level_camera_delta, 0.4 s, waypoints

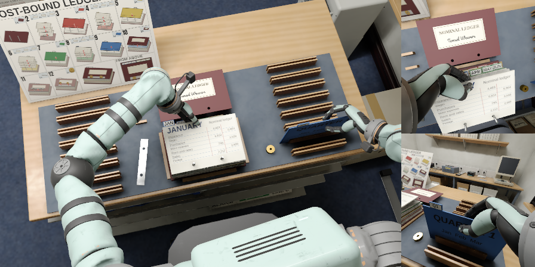R 354 999 376, -62 78 1, -12 -11 99, 13, tips 12 27 104, 18 52 105, 4 53 105. L 2 1033 383, 70 49 -52, 27 -86 -43, 0, tips 16 -47 96, 18 -56 106, 4 -55 106. Base. Camera 1132, 1 95 33, 100 -1 0

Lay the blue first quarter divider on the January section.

R500500500500500500487t502516494m500500500 L500500500500500500500t502490493i499508498m500506498 B500500500
